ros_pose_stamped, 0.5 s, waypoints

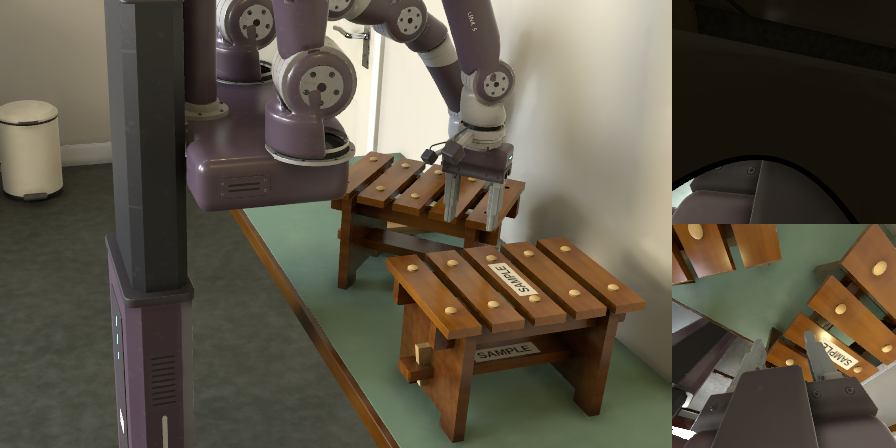R 320 -219 253, 0 1 -100, 72 -70 0, 56. L 550 247 41, 0 0 -100, 0 -100 0, 15. Base. Camera -352 -1385 842, 33 85 -42, 94 -34 5
right_pose: {position: {x: 0.3203, y: -0.2190, z: 0.2527}, orientation: {x: -0.922, y: -0.388, z: -0.003, w: 0.002}}
right_gripper: {position: 0.0564}
left_pose: {position: {x: 0.5501, y: 0.2469, z: 0.0407}, orientation: {x: -1.000, y: -0.002, z: 0.000, w: 0.001}}
left_gripper: {position: 0.0147}
base: {forward: 0.0000, left: 0.0000, turn_left: 0.000}

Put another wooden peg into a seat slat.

right_pose: {position: {x: 0.3204, y: -0.2190, z: 0.2527}, orientation: {x: -0.922, y: -0.388, z: -0.003, w: 0.002}}
left_pose: {position: {x: 0.5501, y: 0.2471, z: 0.0522}, orientation: {x: -1.000, y: -0.002, z: -0.001, w: 0.001}}
left_gripper: {position: 0.0000}
base: {forward: 0.0002, left: -0.0001, turn_left: 0.000}
